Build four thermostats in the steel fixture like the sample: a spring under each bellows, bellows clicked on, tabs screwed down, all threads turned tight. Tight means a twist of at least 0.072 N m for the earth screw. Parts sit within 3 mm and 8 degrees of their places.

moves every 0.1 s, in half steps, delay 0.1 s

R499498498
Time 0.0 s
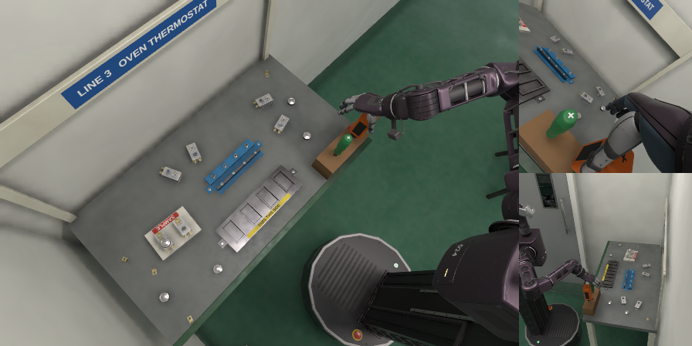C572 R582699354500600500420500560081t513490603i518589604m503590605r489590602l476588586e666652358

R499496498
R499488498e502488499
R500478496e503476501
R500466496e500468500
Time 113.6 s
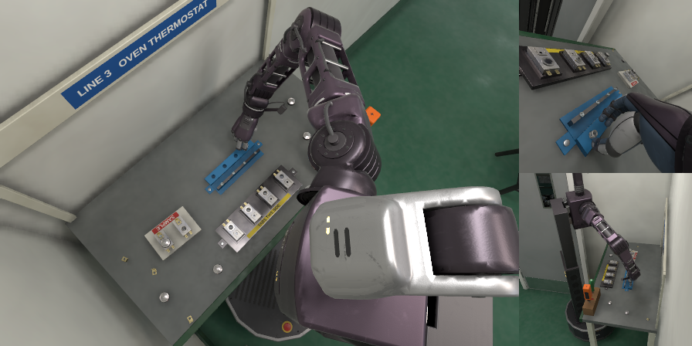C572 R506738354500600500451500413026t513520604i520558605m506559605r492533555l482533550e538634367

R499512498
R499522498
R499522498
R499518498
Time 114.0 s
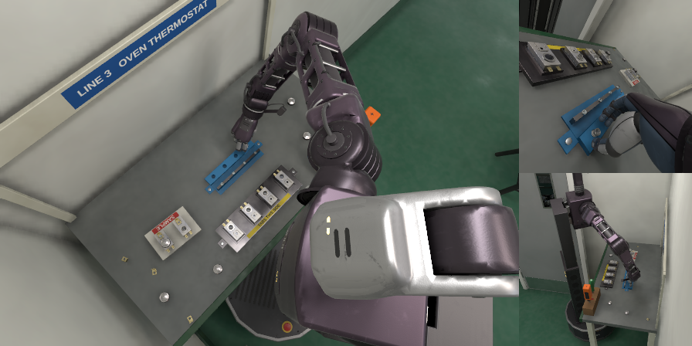C572 R506742354500600500451500413026t513520604i520558605m506559605r492533555l482533550e537636367

R499510498
R501506497
hold
hold
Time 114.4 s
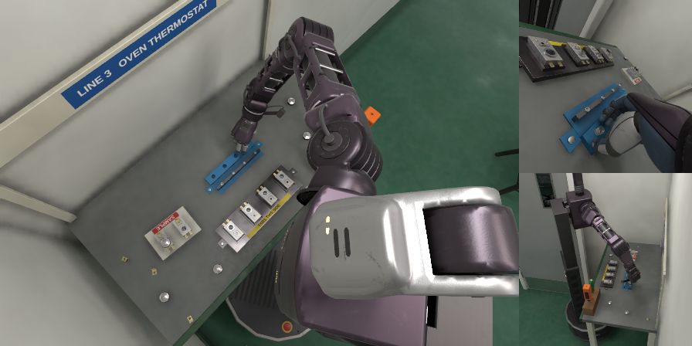C572 R506744354500600500451500413026t513520604i520558605m506559605r492533555l482533550e536638366

R499500498
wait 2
Rt500505500i500496500m500495500
hold
Rm500495500
Rt500505500i500496500m500495500
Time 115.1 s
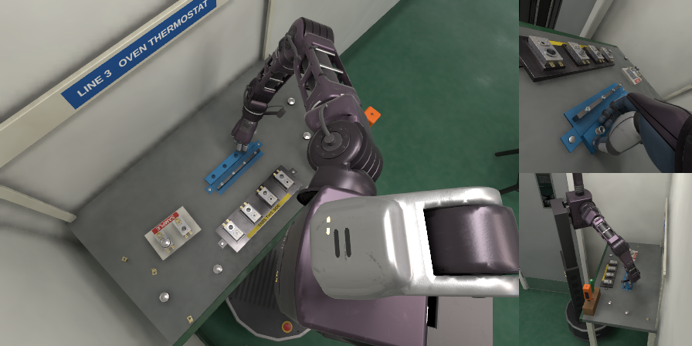C572 R506744354500600500451500413020t513523605i520555605m506555605r492533555l482533550e536638366

Ri500496500m500495500
Rt500505500i500496500m500495500
Rt500505500i500496500m500495500
Rt500506500i500496500m500495500
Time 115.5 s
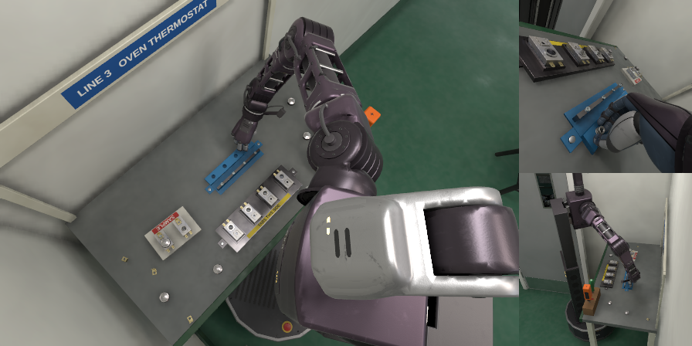C572 R506744354500600500451500413011t513526605i520551605m506549605r492533555l482533550e536638366

Rt500506500i500496500m500495500
Rt500502499i500496500m500499499
Ri500495500m500500499
Rt500507498i499499499m499496498
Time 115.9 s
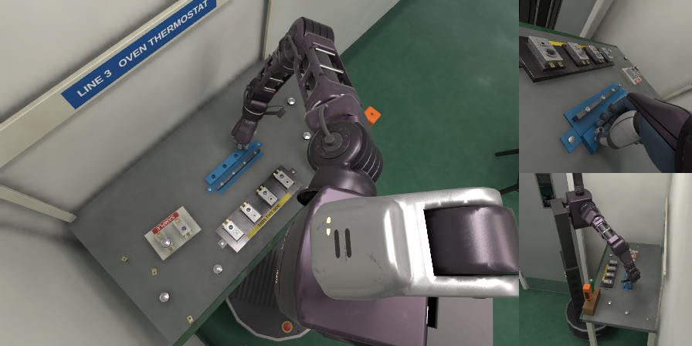C572 R506744354500600500451500413007t513528605i520547606m506547606r492533555l482533550e536638366

R499500498t501511498i499499499m499494499r500501498l500500498
Rt501511498r500500497l501500498
R499492498i499498499
R499478498t500508498i499497499m500496498r500500498l501500498
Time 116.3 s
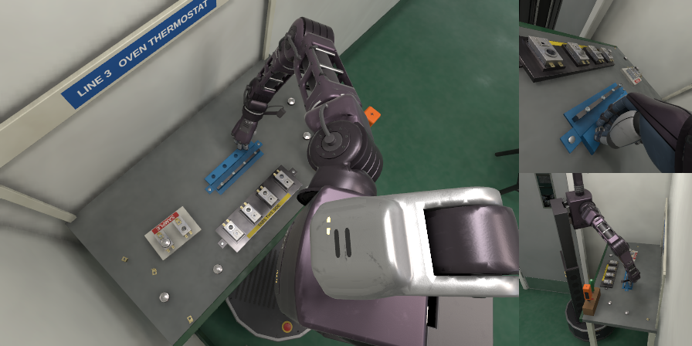C572 R506744354500600500451500413004t513530605i520548605m505546606r492534553l482533548e536638366

R506464490
R518458478
R536460463t499507498i499495499r500501498l500501499
R554464446
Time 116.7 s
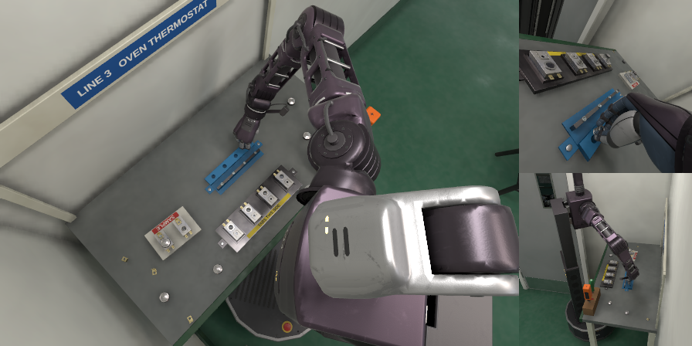C572 R508737351500600500451500413004t513530605i520548606m505546606r492534552l483533547e540633368

R567470431
R578474421
R577482419
R573490426
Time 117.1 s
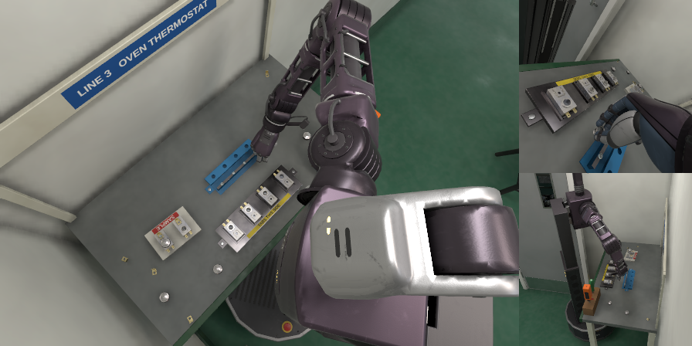C572 R522731337500600500451500413004t513530605i520548606m505546606r492535550l482534546e551626368

R559502439
R542512458
R522518476
R507518488
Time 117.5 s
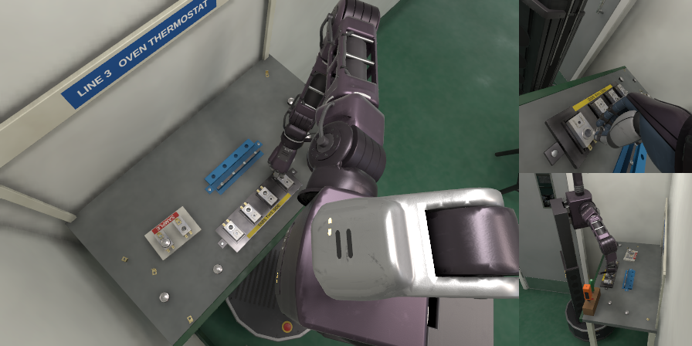C572 R533732327500600500451500413004t513530605i520548606m505546606r492535550l482534546e555626368

R502514495
R498510496
hold
R499502498
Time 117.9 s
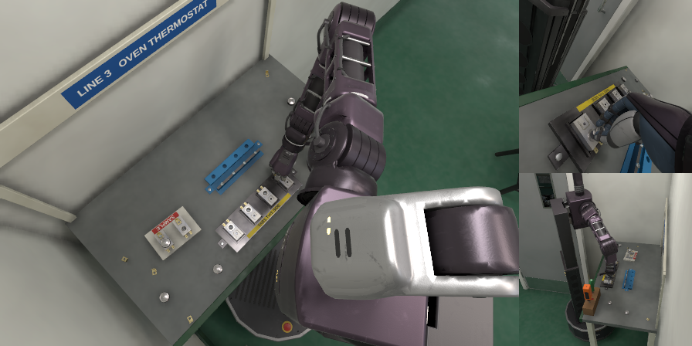C572 R534735326500600500451500413004t513530605i520548606m505546606r492535550l482534546e554629367

hold
Rt498507498i499496498l500500499
hold
hold
R497504499503500496500
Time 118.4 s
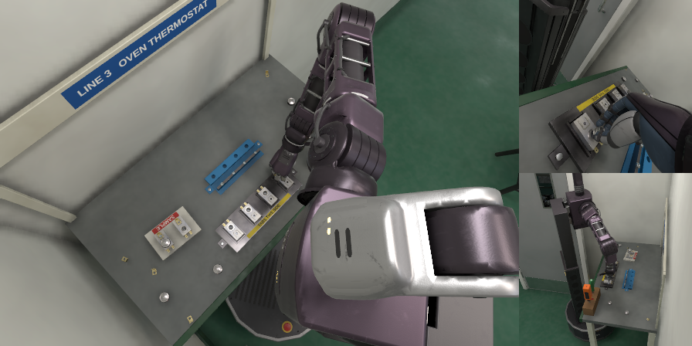C572 R534735326500600500451500413004t512530605i520547605m505546606r492535550l482534545e554629367

R496510502506500493500
R498514501
R500514500
R499512498
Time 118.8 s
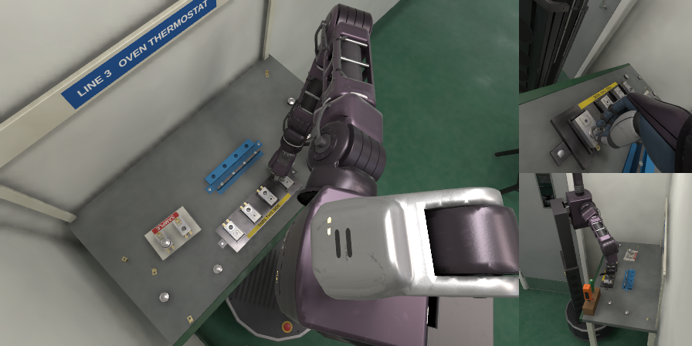C572 R534736326503600502451503413004t511530605i520547605m505546606r492535550l482534545e553630367

R499508498
hold
Rt501507498
hold
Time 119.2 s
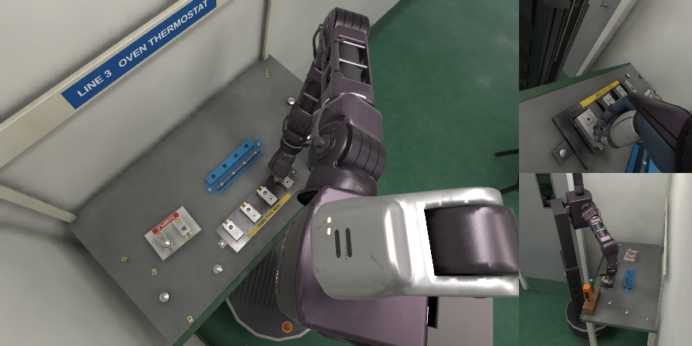C572 R534738326503600502451503413004t511530605i520547605m505546606r492535550l482534545e553632367

hold
Rt500504499i500498499m500498499
Rt499500500i500499500m500500501
Rt500498500i500502500m500502500
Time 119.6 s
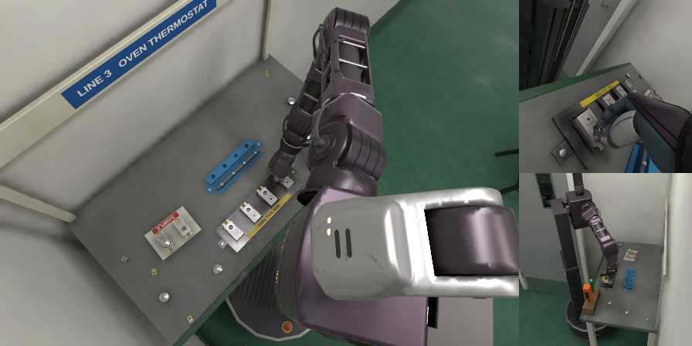C572 R534738326503600502451503413004t512530605i520547605m505546606r492535550l482534545e553632367

Rt500496500i500504500m500505500
Rt500491499i500511500m500512499r500500501l500500501
Rt501482499i500520500m500523499r500499502l500499502
Rt501486499i500515500m500522498r500498503
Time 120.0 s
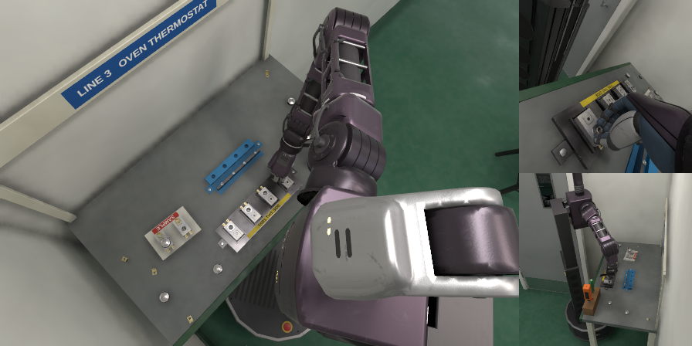C572 R534738327503600502451503413013t512525605i520552605m505551606r492535550l482534545e553632367

Rm500511500l501499502
Rt500498500m500501500r500500502l501499502
Rm500497501r500500502l500500501
R499490498l500500501
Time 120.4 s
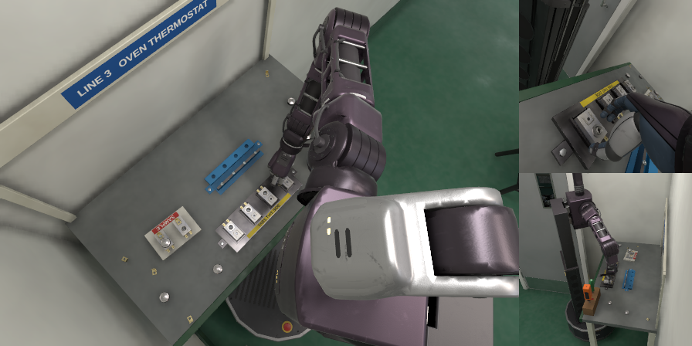C572 R534738326503600502451503413044t512512604i520566605m505569605r492533553l482532548e553632367

R499474498r500500501l500500501
R507462510500498500500r500501501
R517458527500496500500l500500501
R530466550500494500500
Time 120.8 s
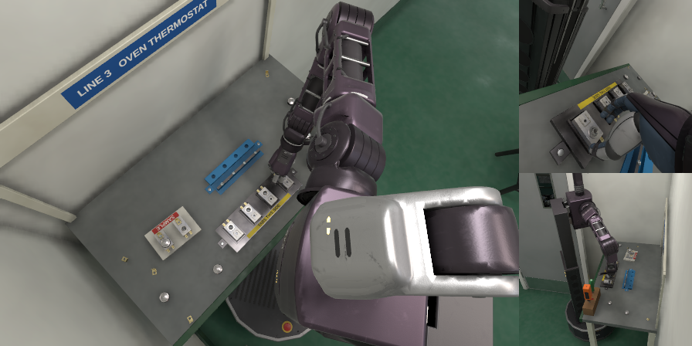C572 R534734327503600502452503413043t512512605i520567605m505567605r492533555l482532549e554628368

R545480572498490501500
R558494590498486501500
R564506602498484501500
R564518607499486503500
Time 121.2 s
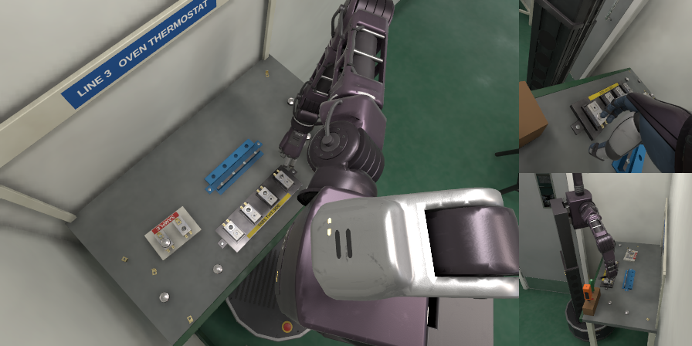C572 R543729341502600501457502410043t512512605i520567605m505567605r492534555l482532550e560620367

R561530602498486501500
R545534581499488503500e471556498
R529536553501492502500e478558495
R517532527500496500500e489550492
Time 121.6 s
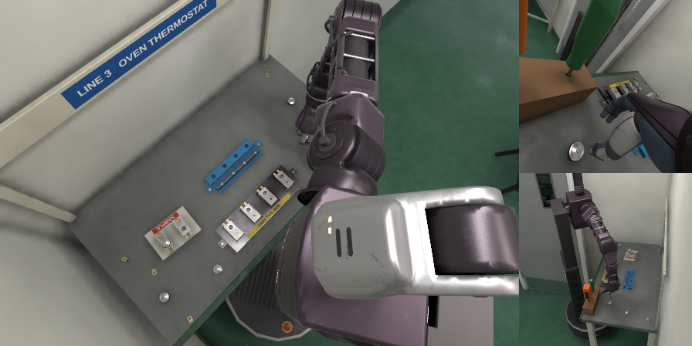C572 R555734361500600500466500406043t512512605i520567605m505567605r492534555l482532550e556627367

R507526510e489536492
R504516503
R498510501
hold
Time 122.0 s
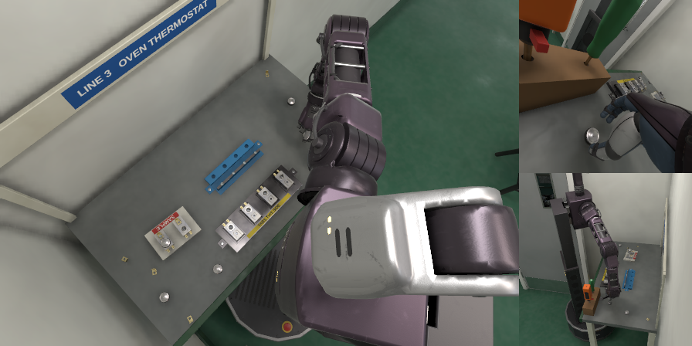C572 R557740365500600499468499405043t512512605i520567605m505567605r492534555l482532550e554635366

R498502496
R498500496
hold
hold
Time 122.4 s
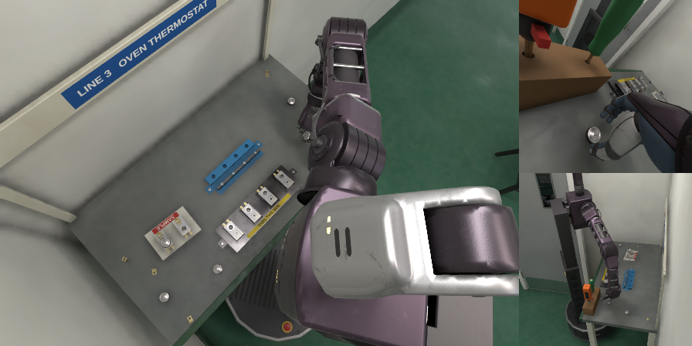C572 R558741365500600500468500405043t512512605i520567605m505567605r492534555l482532550e553636366

hold
R497514499
R497526499
R496526497
R496518497
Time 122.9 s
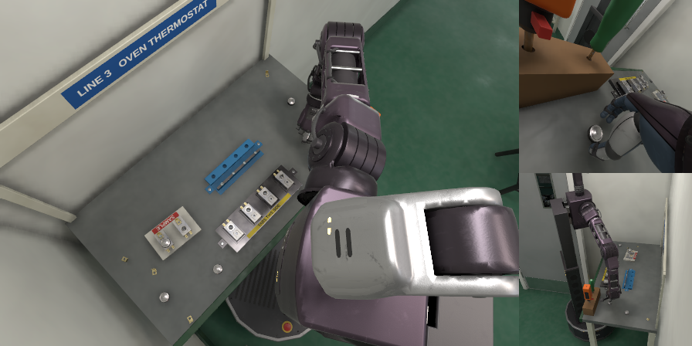C572 R557744365500600500468500405043t512512605i520567605m505567605r492534555l482532550e552639365

R499512498
R499508498
hold
hold
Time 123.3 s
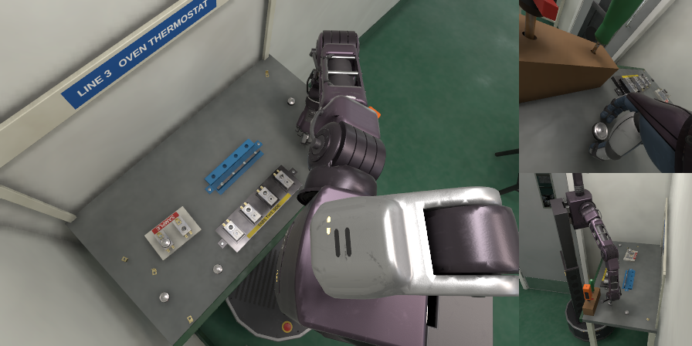C572 R557747365500600500468500405043t512512605i520567605m505567605r492534555l482532550e552642364

hold
Rt500505500i500495500m500495500
hold
Rt500505500i500495500m500495500
Rt500505500i500495500m500495500
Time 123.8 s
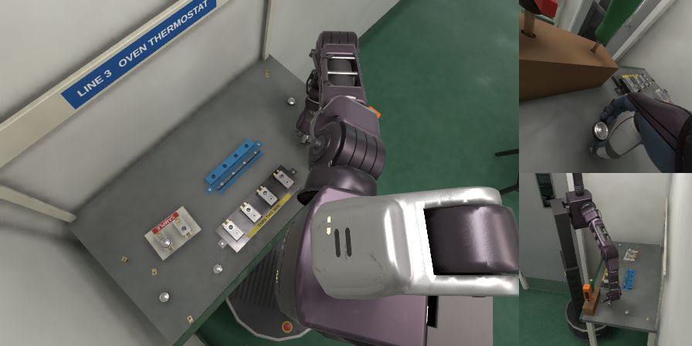C572 R557747365500600500468500405038t512514605i520564605m505565605r492534555l482532550e552643364

Rt500505500i500495500m500495500
Rt500505500i500495500m500495500
Rt500505500i500495500m500495500
Rt500506500i500495500m500495500
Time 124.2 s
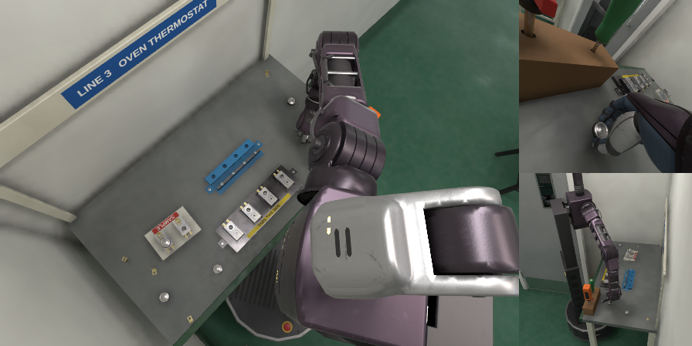C572 R557747365500600500468500405025t512520605i520557605m505558605r492534555l482532550e552643364

Rt500501500i499500500m500495500
Rt501506498i499498499m500498499
Rt502515495i499493498m500495497r500500498l500501499
Rt502520494i499491498m500493497l501500498
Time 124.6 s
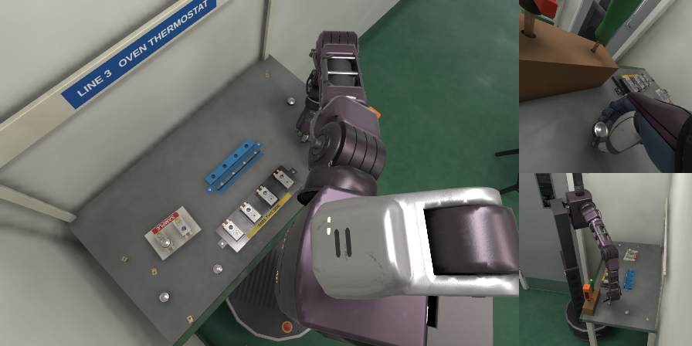C572 R557747365500600500468500405022t512521605i520556605m505555606r492534555l482532550e552643364

R499486498t501517495m500492497r500500497
R498464496i498490497l501500498
R490438485502502499500r499500498l500500498
R478416464502504499500r499500498l500500498
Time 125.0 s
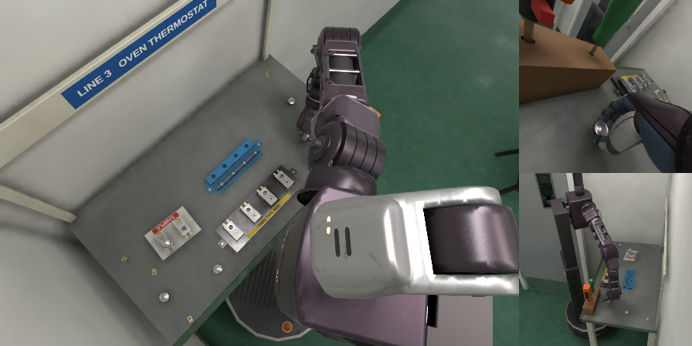C572 R557744365500600500468500405019t513524604i520556606m505555605r492534553l483533548e552639365

R463416436500508500500
R449438411498512501500t501518494i498489497m500491496r500500498l500501498
R440466396498514501500t502521493m500490496r500501498
R434486389498514501500t502522492i498488496r500501498l500501498
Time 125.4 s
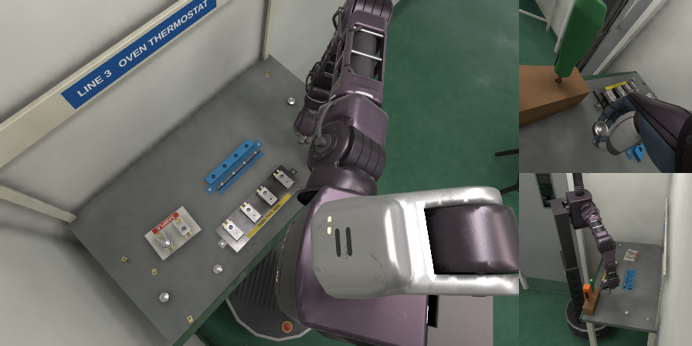C572 R551729354500600501463501407019t512524604i520555605m505554605r491534550l482533545e560620367

R437502395498514501500t502523492i498487496m500489496r500501498
R441514404498514501500l500501499
R455522424498510501500r500501499
R471528447500506500500
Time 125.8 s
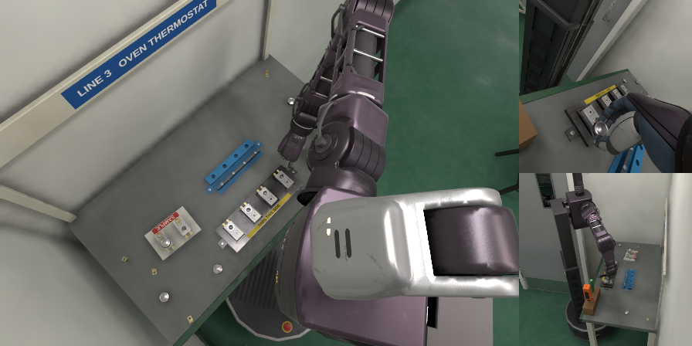C572 R538729333500600500454500411018t512524604i520555605m505554605r492535548l482534544e559621368

R486528471500504500500
R494522487
R498514496
R497508499
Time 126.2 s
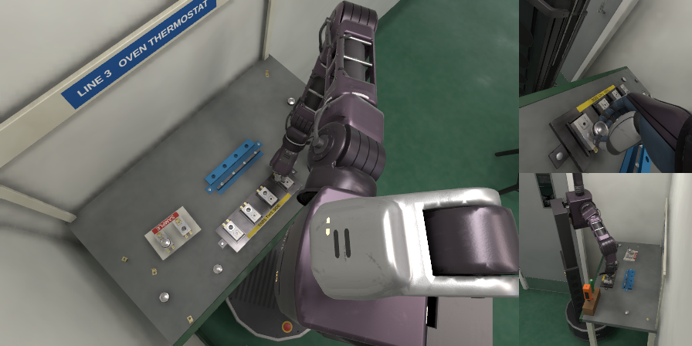C572 R534734326500600500451500413018t512524604i520555605m505554605r492535548l482535543e555629367

R499504498
R499502498
hold
hold
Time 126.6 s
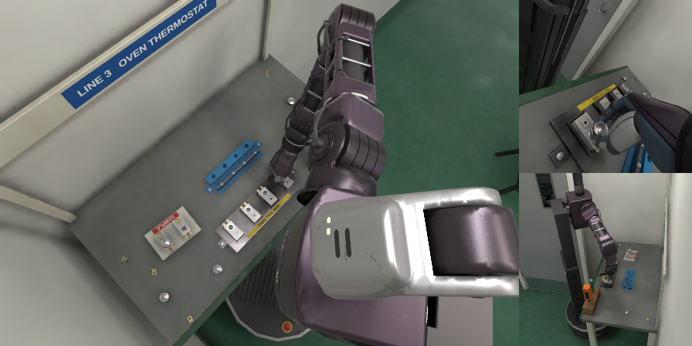C572 R534735326500600500451500413018t512524604i520555605m505554605r492535548l482535543e555630367

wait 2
R498506501496500497500
R497510504494500496500
R496514502494500496500
R497514499
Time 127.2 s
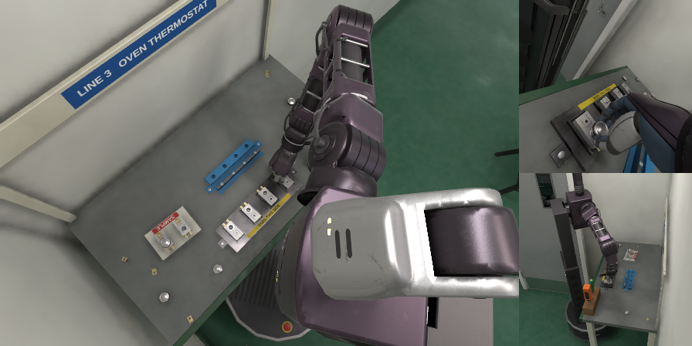C572 R534736326501600499451499413018t512524604i520555605m505554605r492535548l482535543e553631367

R501512497
R501508497
hold
hold
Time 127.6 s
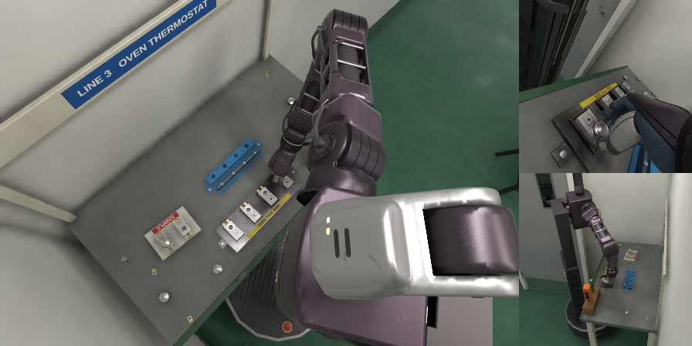C572 R534739326502600496451498413018t512524604i520555605m505554605r492535548l482535543e552633367

R500500500t502517494i499491497m500492496r500501499
Rt501506499i500497499m500497499r500500499
Rt500499500i500501500m500501500r500499500
R499498498t500497500i499503500m500503500r500499500
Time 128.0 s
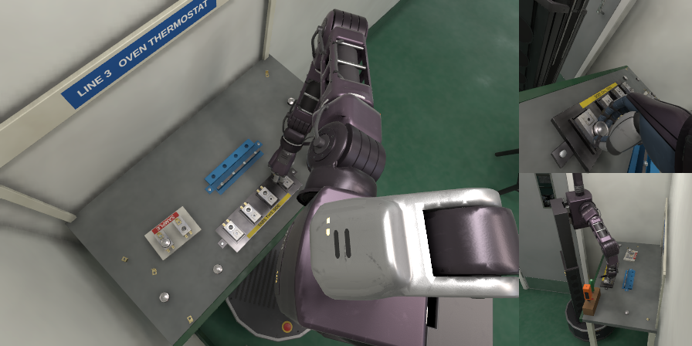C572 R534739327502600496451498413020t512523605i521556605m505555605r492536547l482535543e552633367

R500484500t500495500i499505500m500505500
R499470503500504500500t500488500i500512500m500512500r500500502l500500501
R501464517500512500500t501490500i500510500r500499505l500498505
R506464535500520500500t501494500i500505500m500506500
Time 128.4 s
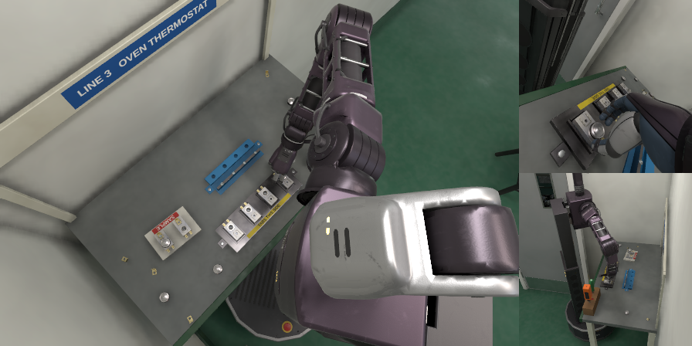C572 R534735327502600496449498414036t512515605i520564606m505563606r492535548l482535544e553630367

R509472557501532502500l500499502
R509480571503540501500r500500502l501500501
R512490585502548499500r500500502l501500501
R514496595502554499500
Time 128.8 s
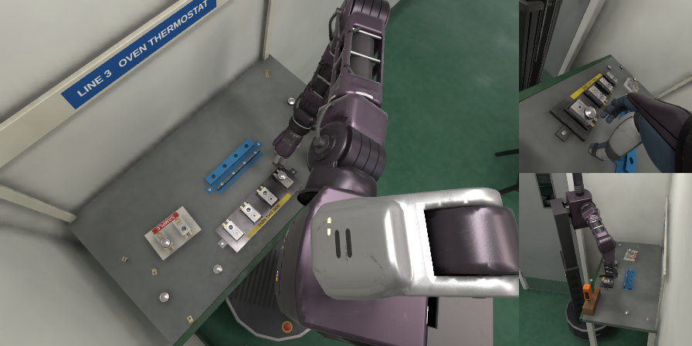C572 R536730340501600497431498428043t513512605i520567606m505567605r492534553l482533548e558622367

R517500605503560501500r500500502l500500501
R515502612503562501500l500500502
R517506616502564499500
R518510618504566498500
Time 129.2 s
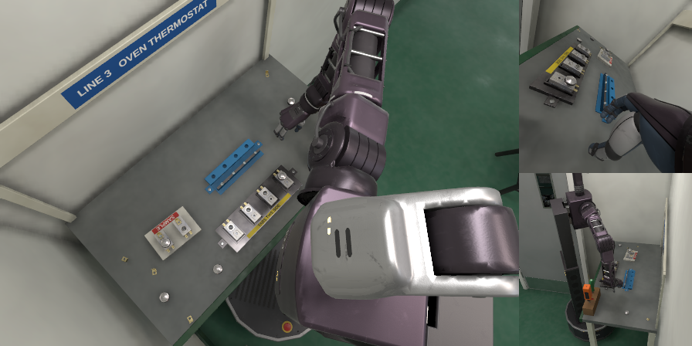C572 R539730362499600497407498463043t513512605i520567606m505567605r492534555l482533549e560621367

R517514616504568498500
R516518614504566498500
R513522602502560499500
R512528585502550499500
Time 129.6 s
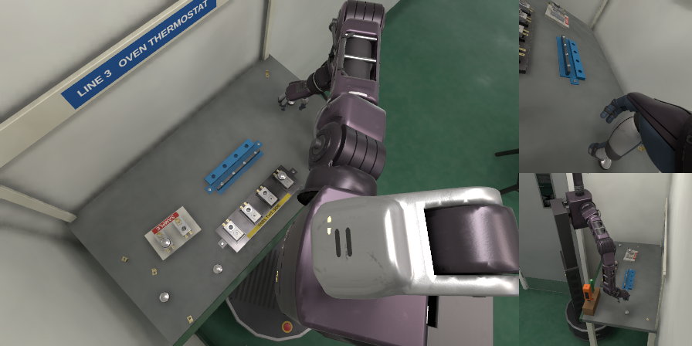C572 R543733386499600499400499508043t513512605i520567606m505567605r492534555l482533550e558626367

R508530558502536499500
R503528534502522499500e481546492
R501522515501512497500
R498516505
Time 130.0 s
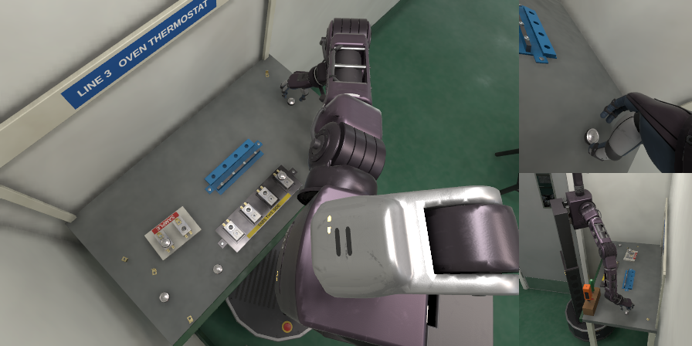C572 R545738397499600500405499530043t513512605i520567606m505567605r492534555l482533550e555635366

R500512500
hold
R499502498
hold
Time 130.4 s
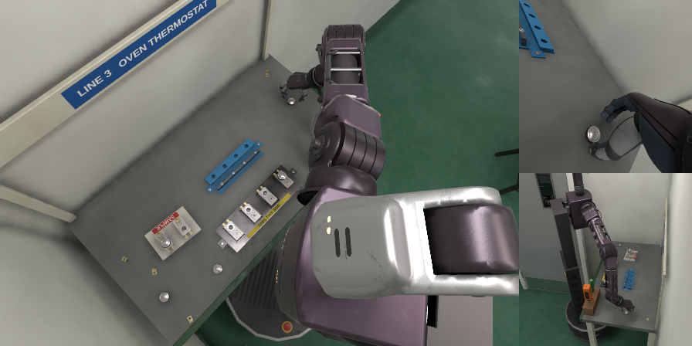C572 R545741398500600500405500532043t513512605i520567606m505567605r492534555l482533550e554639365

R499500498
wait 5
R498498496
hold
hold
hold
R498512496500502500500
R496526497
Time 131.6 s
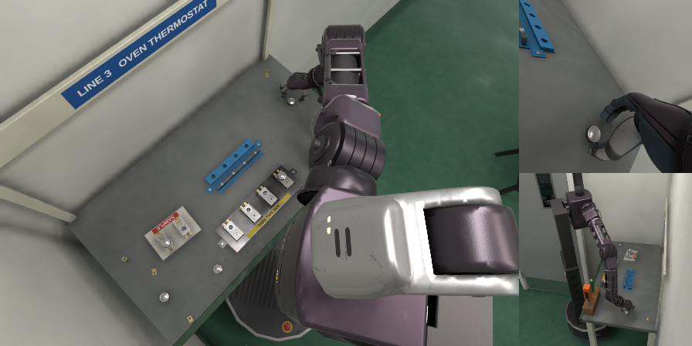C572 R545741398500600500405500531043t513512605i520567606m505567605r492534555l482533550e554639365

R496528497
R498520496502500499500
R499510498
R499506498
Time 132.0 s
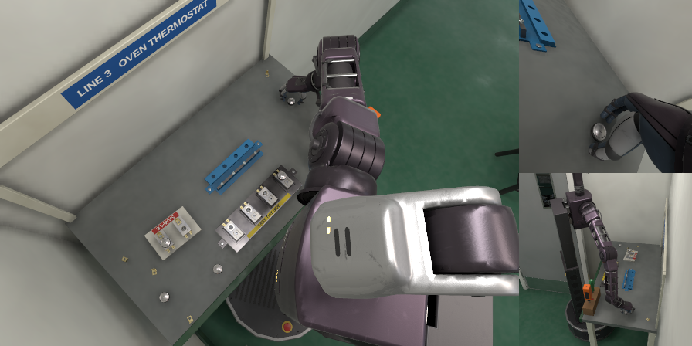C572 R545746398500600500405500532043t513512605i520567606m505567605r492534555l482533550e553645363

R499502498
hold
hold
Rt500505500i500495500m500495500
hold
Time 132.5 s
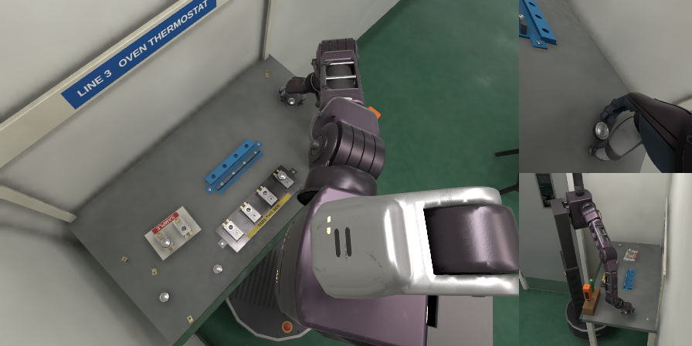C572 R545747398500600500405500532043t513512605i520567606m505567605r492534555l482533550e553646362

Rt500505500i500494500m500495500
Rt500505500i500494500m500495500
Rt500505500i500494500m500495500
Ri500494500m500495500
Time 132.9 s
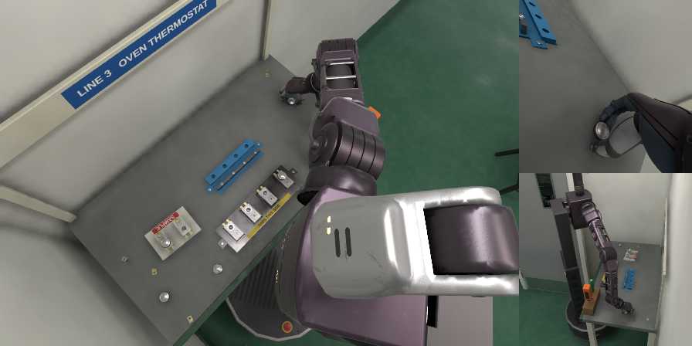C572 R545747398500600500405500532031t513517605i520560606m505561605r492534555l482533550e553646362

Rt500505500i500494500m500494500
Rt500505500i500494500m500494500
Rt499500500i500493500m500497500
Rt500509497i499496498m500496498l500500499
